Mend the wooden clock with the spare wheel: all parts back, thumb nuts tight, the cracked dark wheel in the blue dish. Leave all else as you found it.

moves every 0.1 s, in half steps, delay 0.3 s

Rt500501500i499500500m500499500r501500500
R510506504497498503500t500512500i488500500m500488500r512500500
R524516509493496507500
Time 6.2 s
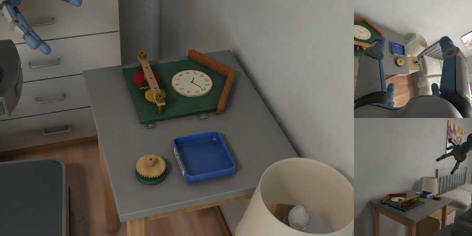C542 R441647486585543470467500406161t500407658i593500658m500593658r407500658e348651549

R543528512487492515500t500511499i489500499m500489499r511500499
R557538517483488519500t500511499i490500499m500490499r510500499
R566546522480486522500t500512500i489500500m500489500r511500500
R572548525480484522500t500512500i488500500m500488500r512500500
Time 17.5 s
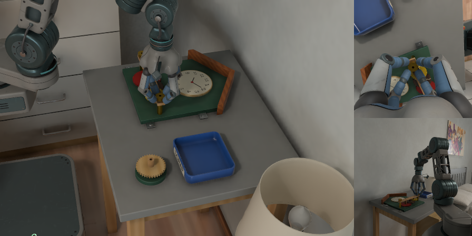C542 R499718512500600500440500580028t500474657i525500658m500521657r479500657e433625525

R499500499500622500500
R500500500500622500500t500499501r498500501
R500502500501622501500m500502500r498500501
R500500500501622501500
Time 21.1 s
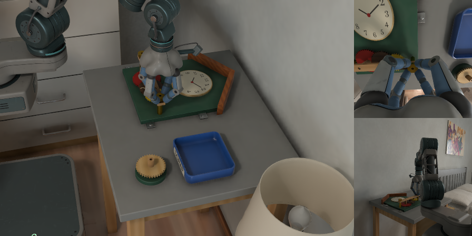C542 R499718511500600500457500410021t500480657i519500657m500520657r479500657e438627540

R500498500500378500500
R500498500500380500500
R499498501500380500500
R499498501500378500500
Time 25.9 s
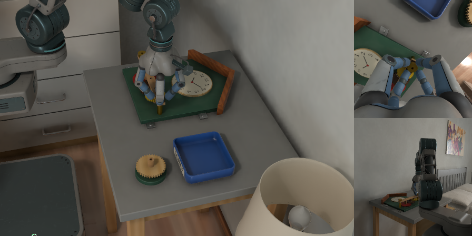C542 R499718511500600500400500498027t500477658i523500658m500523657r477500658e439628542

Rt500509496i489500494m500491495r511500494
Rt500513494i482500490m500485491r517500491
R500500500500472500500t500513494i481500490m500482491r519500491
R500500500500426500500t500512494m500483491r518500491
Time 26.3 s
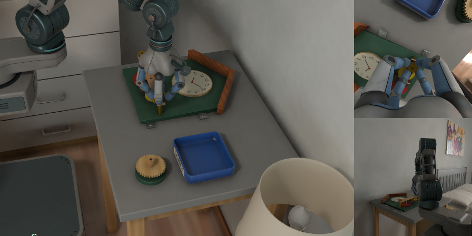C542 R499718511500600500400500505023t500479658i521500658m500521658r479500658e438628543

R500498500500392500500
R500498500500380500500
R500498500500378500500
R500498500500376500500
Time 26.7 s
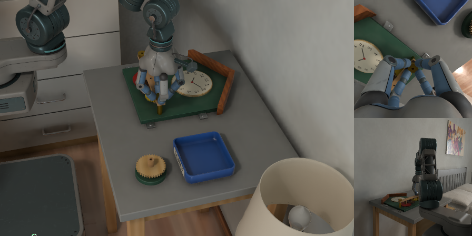C542 R499718511500600500404500471021t500480657i519500657m500520657r480500657e438628542

R500498500500376500500
R501498501500378500500
R501498501500378500500
R501498501500378500500
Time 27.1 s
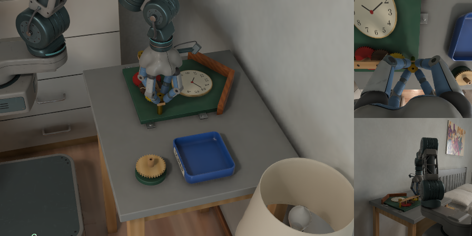C542 R499718511500600500463500407021t500480657i519500657m500520657r480500657e438627540

R501498501500378500500
R500498500500378500500
R500500500500378500500
R501498501500378500500
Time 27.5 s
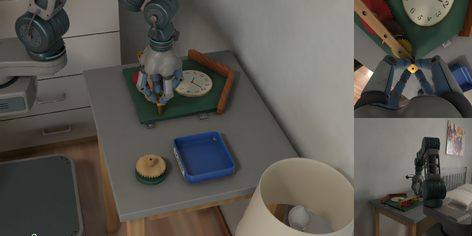C542 R499718511500600500549500413021t500480657i519500657m500520657r480500657e437626538

R499498501500378500500
R499498501500378500500
R499498501500378500500
R499500501500378500500
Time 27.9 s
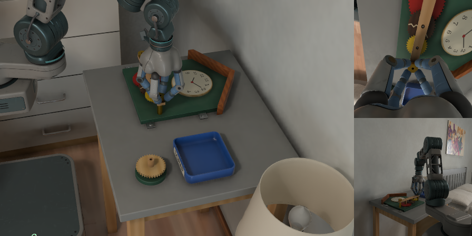C542 R499718511500600500599500484021t500480657i519500657m500520657r480500657e436626535

R499500501500378500500
R499498501499378501500
R500498500499378501500
R500498500500378500500
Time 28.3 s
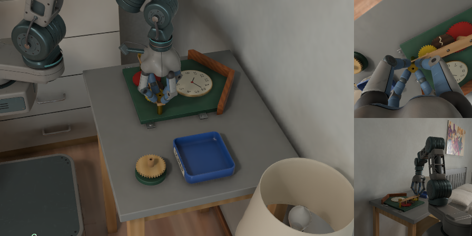C542 R499718511500600500575500567021t500480657i519500657m500520657r480500657e435625531

R500498500500378500500
R500498500500378500500
R500498500500402500500t500506498i491500496m500491496r509500496
R500498500500446500500t500500501i499500500m500501500r499500500
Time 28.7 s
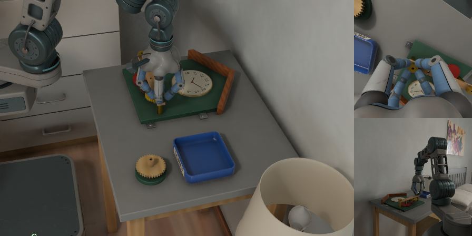C542 R499718511500600500495500600021t500480657i519500657m500520657r480500657e434625527

Rt500498500i502500500m500502500r498500500
R500500500500502500500t500496500i504500500m500504500r496500500
R500500500501532499500t500496499i504500499m500504499r496500499
R499500501501576499500m500503500r497500500
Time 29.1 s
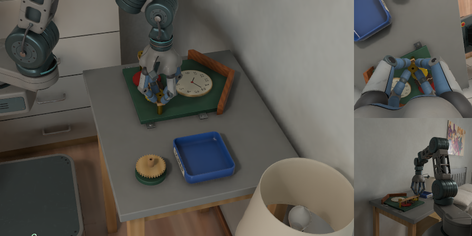C542 R499717511500600500441500581023t500479658i521500658m500521657r478500657e433625524

R499500501500608500500i503500500
R500500500500618500500t500499500
R500500497500620500500m500501500r499500500
R499500499501620501500
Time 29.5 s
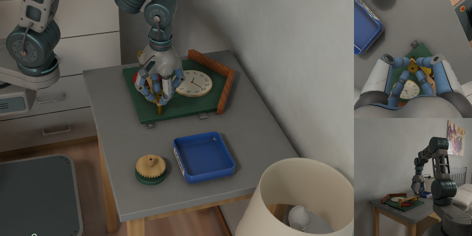C542 R499717511500600500474500597031t500475657i525500657m500525657r475500657e433625525

R500500500501620501500m500501500
R501500501500620500500
R500500500500620500500
R500500500500618500500
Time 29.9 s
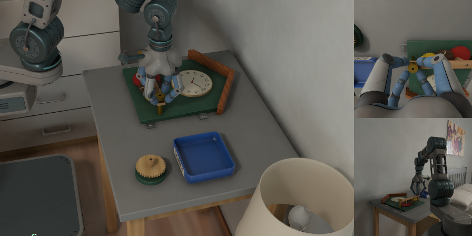C542 R499717511500600500558500582033t500474657i526500657m500526657r474500657e434625529

R500500500500618500500
R500500500500620500500
R500500500500620500500
R500500500500618500500
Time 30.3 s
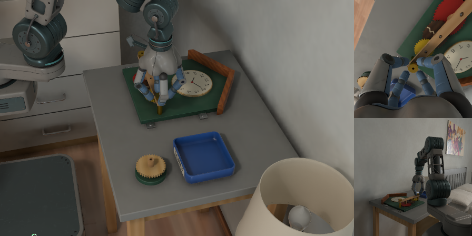C542 R499717511500600500600500508033t500474657i526500657m500526657r474500657e435625533

R500500500500618500500
R500500500500620500500
R500500500500620500500
R500500500500620500500
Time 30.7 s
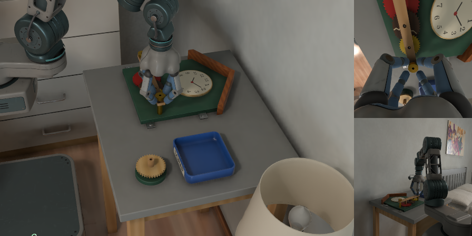C542 R499718511500600500577500437033t500474657i526500657m500526657r474500657e436626536

R500498500500618500500
R500500500500618500500
R500500500500620500500
R500500500500620500500
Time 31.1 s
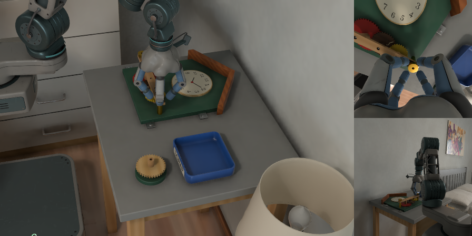C542 R499717511500600500490500401033t500474657i526500657m500526657r474500657e437627539

R500500500500618500500
R500500500500618500500
R500500500499598499500t500504500i495500500m500496500r504500500
R500500500499558499500
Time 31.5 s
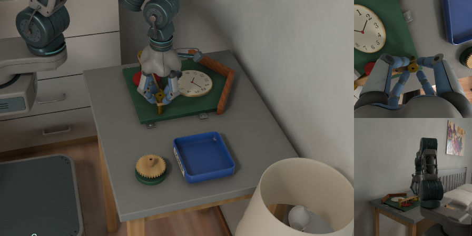C542 R499717511500600500417500444033t500474657i526500657m500526657r474500657e438627541

R500498500500526500500t500504500i495500500m500496500r504500500
Rt500504500i495500500m500496500r504500500
R500500500t500499500i499500500m500496500r504500500
Rt500499500m500496500r499500500
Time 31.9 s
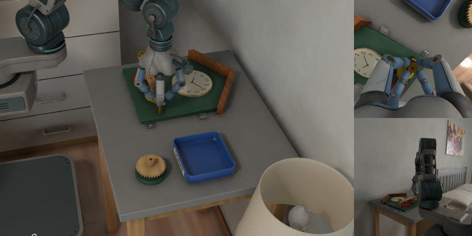C542 R499717511500600500400500499027t500477657i522500657m500523657r477500657e438628543

Rt500505498i492500497m500495498r506500498
R500500500500492500500t500510496i485500493m500488494r513500494
R500500500500452500500t500513494i480500490m500483490r519500491
R500500500500408500500
R500500500500386500500r517500491
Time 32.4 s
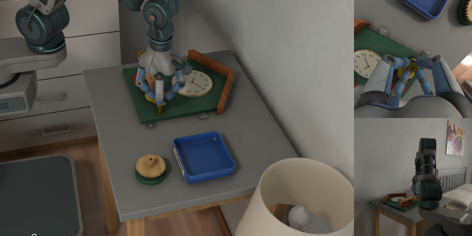C542 R499717511500600500400500501024t500478657i521500658m500521658r478500658e439628543

R500498500500382500500
R500498500500380500500m500484492
R501500499500380500500
R501498499500380500500
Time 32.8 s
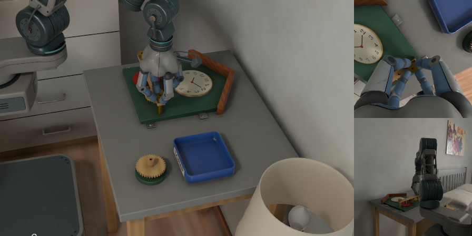C542 R499718511500600500414500448021t500480657i520500657m500520656r480500657e438628541

R501498499500380500500
R501500499500382500500
R501498499500382500500
R501498499500380500500
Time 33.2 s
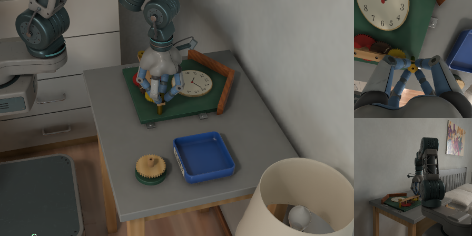C542 R499717511500600500485500401021t500480657i520500657m500520656r480500657e438627539

R501498499500380500500
R500498500500382500500
R500500500500382500500
R503498500500380500500
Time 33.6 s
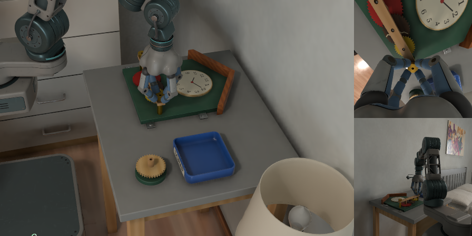C542 R499717511500600500566500425021t500480657i520500657m500520656r480500657e437626537

R503498500500380500500
R500498500500380500500
R500498500500382500500
R500500500500382500500
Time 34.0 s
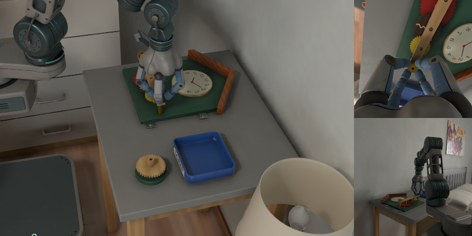C542 R499717511500600500600500502021t500480657i520500657m500519656r480500657e436626533

R500498500500380500500i481501490r517501491
R500498500500380500500i481501490r517501491
R500498500500382500500i481501490r517501491
R500498500500382500500i481501490r517501491
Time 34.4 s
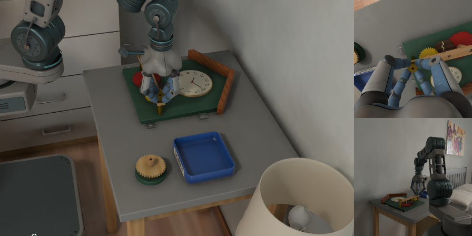C542 R499717511500600500563500578021t500480657i520500657m500520656r480500657e435625530

R500500500500388500500i481502490r517502491
R500500500500428500500i481502490r517502491
R500500500i481502490r517502491
Ri481502490r517502491
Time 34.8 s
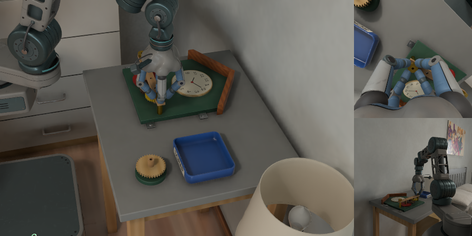C542 R499717511500600500481500598021t500480657i520500657m500520657r480500657e434625526

R500500500500500500500t500507497i487502493m500490495r511502494
Ri487502493r511502494
Ri487502493r512502494
R499490501500512500500i486502493r512502494
R497470500500534500500i486502493r512502494
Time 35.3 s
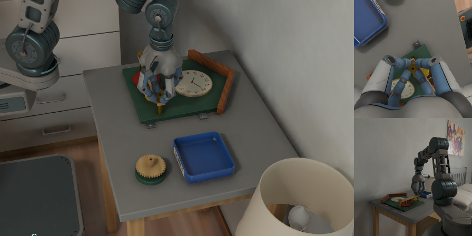C542 R499717511500600500450500587021t500480657i520500657m500520657r480500657e433625525

R481462497500560500500i487502493r512502494
R454472494500582500500t500509496i485502492m500488494r514502493e457488523
R430486491500596500500t500510496i483502492m500486494r516502493
R416494488500604500500t500511495i482502491m500484492r517502491
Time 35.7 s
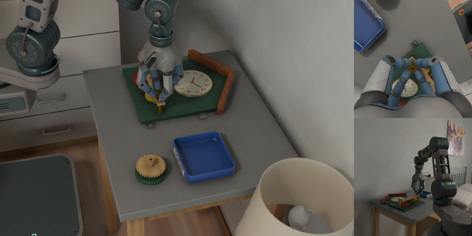C542 R498713511500600500466500594021t500480657i520500657m500520657r480500657e432625525

R413504486500606500500i482503491r517503491
R424516488501608501500i482503491r517503491
R442534493501608501500i482503490r517503491
R459556495500608503500i482503490r517503491
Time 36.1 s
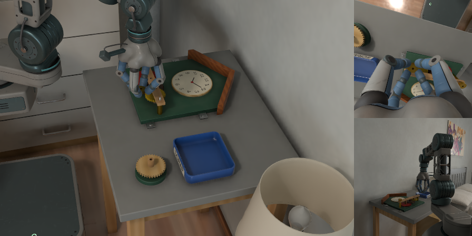C542 R486711509501600500526500597021t500480657i519500657m500520657r480500657e420623530

R476570497500602503500i482503490r517503491
R491576498500594500500i482503491r517503491
R499566499500580500500i482503491r517503491
R499550499500560500500i482503491r517503491
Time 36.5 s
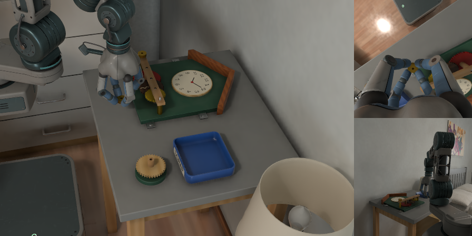C542 R472720507500600500591500541021t500480657i519500657m500520657r480500657e414622536

R500532500500536500500i482503491r517503491
R500516500t500510495i482503491r517503491
R499506501t500505498i491502496m500492496r509502496
R500500500t500500501i499500500m500499500r499500500
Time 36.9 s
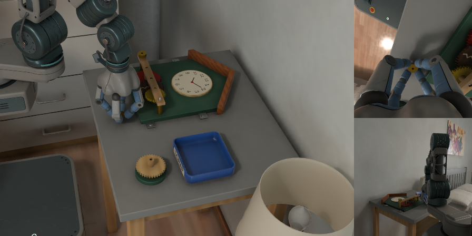C542 R471733507500600500599500490021t500480657i519500657m500520657r480500657e422623535

R500498500500500500500t500498500i502500500m500502500r498500500
Rt500496500i504500500m500504500r496500500
Rt500494500i507500500m500506500r494500500
Rt500494500i507500500m500506500
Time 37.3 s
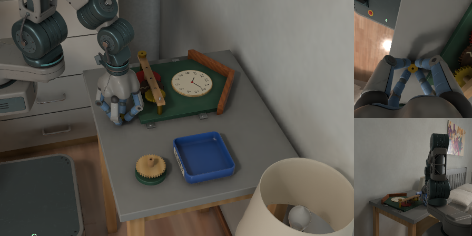C542 R471734507500600500599500487023t500479658i520500657m500521657r478500657e423623534

Ri505500500
R500496500500502500500
R500476500500516500500
R501454501500534500500
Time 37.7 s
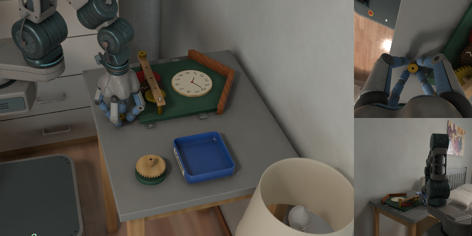C542 R471734507500600500599500486035t500473657i527500657m500527657r473500657e423623535

R500430506500552500500
R503414511500566500500
R507414531500578500500
R514426553499586501500
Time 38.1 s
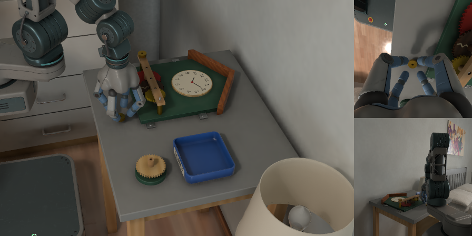C542 R472727507500600500595500470038t500472657i528500657m500528657r472500657e420622537

R519450574500592503500
R521474587501594501500
R523490597500588500500
R523496602500582500500
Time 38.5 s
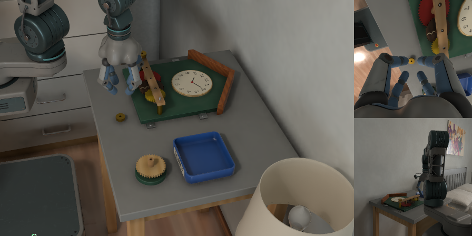C542 R473710515500600499563499422038t500472657i528500657m500528657r472500657e413622547

R523500605501578499500
R525500604501578499500
R525500604500578500500
R525504601500578500500
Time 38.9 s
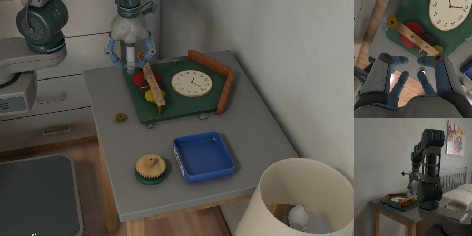C542 R478708536500600499504499400038t500472657i528500657m500528657r472500657e412622557

R519522577501574499500
R511540548501566499500
R505544521501552499500
R502536507501534499500t500504500i495500500m500496500r504500500
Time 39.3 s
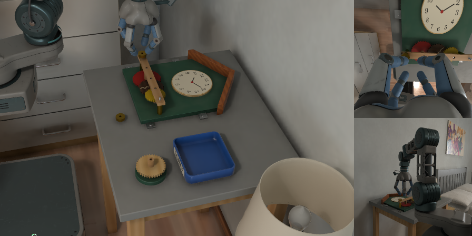C542 R483709557500600499450499413038t500472657i528500657m500528657r472500657e414622565

R500522500501518499500
Rt500504500i495500500
Rt500504500i495500500m500496500r504500500
Rt500504500i495500500m500496500r504500500
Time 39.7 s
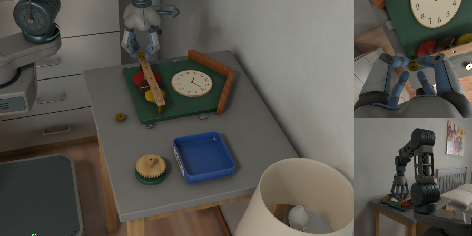C542 R484717562500600500424500434034t500473657i527500657m500527657r473500657e418623568

Rt500504500i495500500m500496500r504500500
Rt500504500i500500499m500496500r504500500
Rt500502499i495500498m500497499r503500499
Rt500508496i486500493m500488494r512500494
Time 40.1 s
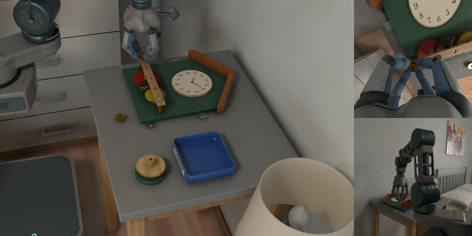C542 R484718562500600500424500435025t500478657i522500658m500522657r478500657e418623568

Rt500511494i480500490m500483491r516500491
Ri482500491m500484492
R500500500
R500500500500474500500r514500493
R500500500500426500500
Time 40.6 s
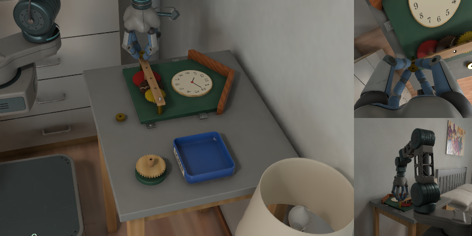C542 R484718562500600500424500435021t500480657i520500657m500520657r480500656e418623567

R500500500500392500500
R500500500500380500500t500511495i480500490m500483491r517500492
R500500500500378500500t500512494i478500489m500480490r519500490
R500500500500380500500t500514493i476500487m500478488r521500488
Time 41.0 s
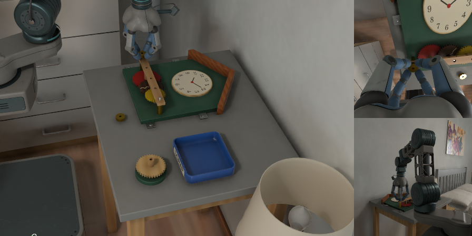C542 R484718562500600500450500413021t500480657i520500657m500520657r480500656e418623567

R500500500500380500500
R500500500500380500500
R501500499500378500500
R501500499500378500500
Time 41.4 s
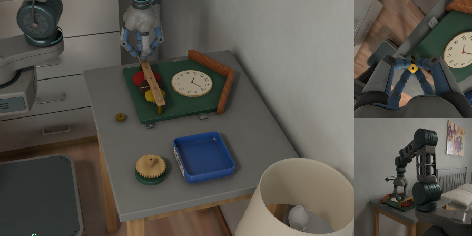C542 R484718562500600500535500406021t500480656i520500657m500520657r480500656e418623563

R501500499500380500500
R500500500500380500500
R500500500499380501500
R500500500499380501500
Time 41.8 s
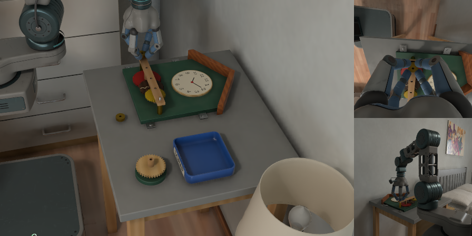C542 R484718562500600500591500458021t500480656i520500657m500520657r480500656e418622559

R500500500500380500500
R500500500501378501500
R501500501500378500500
R501500501500380500500
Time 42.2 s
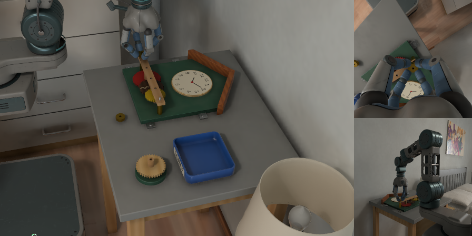C542 R484718562500600500585500553021t500480656i520500657m500520657r480500656e419622554

R500500500500380500500
R500500500500380500500
R500500500500380500500
R500500500500380500500
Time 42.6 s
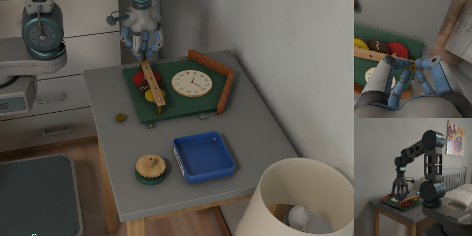C542 R484718562500600500513500599021t500480656i520500657m500520657r480500656e420622549

R500500500500402500500t500507497i488500494m500489494r511500495
R500500500500446500500t500499500i499500500m500499500r499500500
Rt500498500i502500500m500502500r498500500
R500500500500502500500t500496500i504500500m500504500r496500500
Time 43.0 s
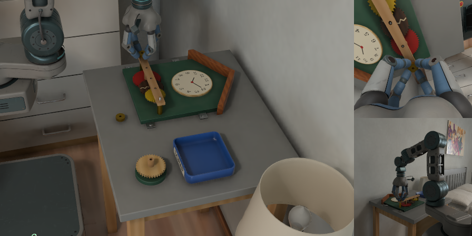C542 R484718562500600500433500574021t500480656i520500657m500520657r480500656e421622544

R500500500500530500500
R500500500500572500500
R500500500500602500500t500499500i503500500m500502500
R500500500500612500500t500498501r499500501
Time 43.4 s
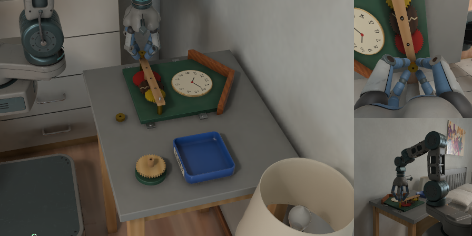C542 R484718562500600500425500566027t500477657i523500657m500523657r477500657e421623543

R500500500500614500500r498500501
R500500500500612500500m500501501
R500500500500612500500
R500500500500612500500
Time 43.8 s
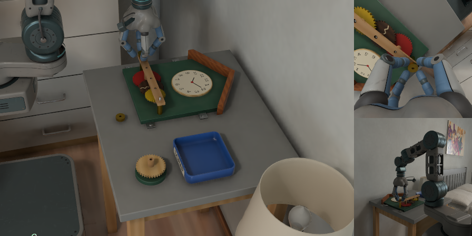C542 R484718562500600500488500599032t500475657i526500657m500525657r475500657e420622546

R500500500500612500500e496500531
R500500500500612500500
R500500500500612500500
R500500500500612500500
